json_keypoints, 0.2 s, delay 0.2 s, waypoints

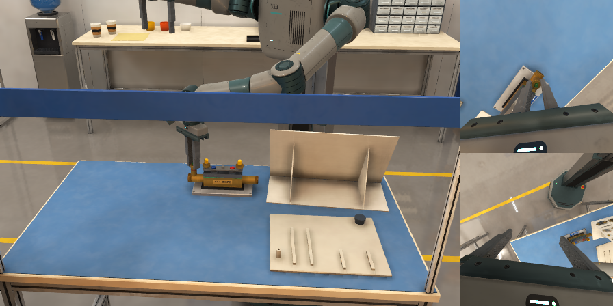R 384 -436 518, 0 0 -100, 0 100 0, 128. L 589 -125 98, 0 0 -100, -25 -97 0, 24. Base. Camera 1743 804 889, -74 -49 -45, -55 83 0
{"right": {"points": [384.6, -436.1, 638.4, 384.4, -510.2, 518.4, 384.4, -362.2, 518.4]}, "left": {"points": [589.2, -124.9, 217.7, 583.3, -146.0, 97.7, 594.3, -103.8, 97.6]}, "base": [0.0, 0.0, 0.000]}

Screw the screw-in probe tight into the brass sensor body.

{"right": {"points": [384.7, -436.1, 638.3, 384.6, -510.3, 518.4, 384.6, -362.3, 518.3]}, "left": {"points": [588.9, -125.7, 218.2, 570.4, -130.4, 98.3, 606.8, -120.6, 98.2]}, "base": [-0.6, 0.2, 0.000]}
